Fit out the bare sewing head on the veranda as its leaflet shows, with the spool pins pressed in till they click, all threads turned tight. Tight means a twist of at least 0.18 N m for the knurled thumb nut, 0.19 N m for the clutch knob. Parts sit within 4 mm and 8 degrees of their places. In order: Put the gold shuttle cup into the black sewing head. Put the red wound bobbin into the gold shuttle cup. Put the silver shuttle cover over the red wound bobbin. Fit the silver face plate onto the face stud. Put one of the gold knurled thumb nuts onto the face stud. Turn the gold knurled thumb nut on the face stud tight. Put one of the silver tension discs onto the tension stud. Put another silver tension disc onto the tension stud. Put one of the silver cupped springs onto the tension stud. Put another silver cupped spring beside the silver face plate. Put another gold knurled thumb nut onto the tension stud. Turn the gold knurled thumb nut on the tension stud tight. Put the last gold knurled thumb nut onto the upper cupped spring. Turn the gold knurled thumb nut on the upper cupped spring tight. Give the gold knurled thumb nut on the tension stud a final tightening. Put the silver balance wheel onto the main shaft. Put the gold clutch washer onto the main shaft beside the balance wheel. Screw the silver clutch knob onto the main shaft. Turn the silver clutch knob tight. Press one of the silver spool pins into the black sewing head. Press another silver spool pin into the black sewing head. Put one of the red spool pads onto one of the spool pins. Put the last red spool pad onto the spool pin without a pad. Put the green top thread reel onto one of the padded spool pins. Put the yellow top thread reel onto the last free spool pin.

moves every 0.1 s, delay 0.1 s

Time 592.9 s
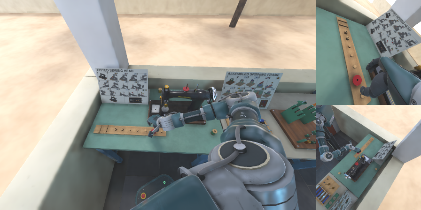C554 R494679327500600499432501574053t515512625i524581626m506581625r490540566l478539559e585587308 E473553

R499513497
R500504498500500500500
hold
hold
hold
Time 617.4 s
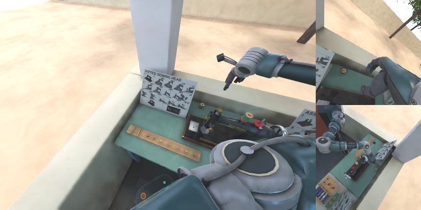C554 R596605356500600499556501583046t515516625i523578626m506578625r490540566l479540559e618534262 E473553

B545510560
B537509550
B529506538
B519504525
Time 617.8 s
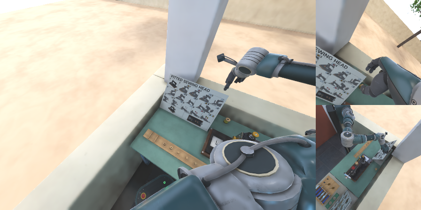C554 R596605356500600499556501583046t515516625i523578626m506578625r490540566l479540559e621534258 E473553

hold
hold
hold
hold
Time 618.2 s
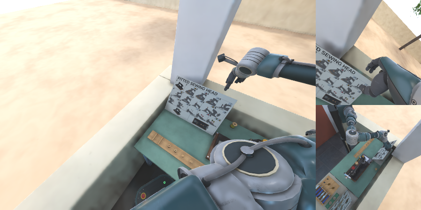C554 R596605356500600499556501583046t515516625i523578626m506578625r490540566l479540559e618534262 E473553

hold
hold
hold
hold
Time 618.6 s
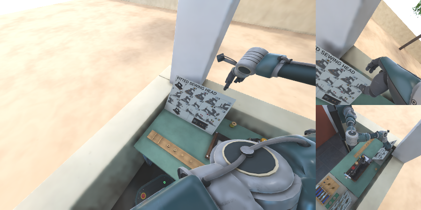C554 R596605357500600499556501583046t515516625i523578626m506578625r490540566l479540559e619534263 E473553

hold
E498500
E485501
E458503
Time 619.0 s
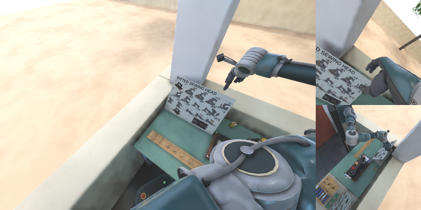C554 R595605357500600499556501583046t515516625i523578626m506578625r490540566l479540559e618534263 E473553

E424505
E391507
E369509
E360510
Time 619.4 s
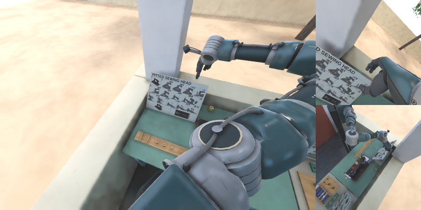C555 R550604380500600499527501596046t515516625i523578626m506578625r490540566l479540559e601534298 E454554

E366509
E386508
E419506
hold
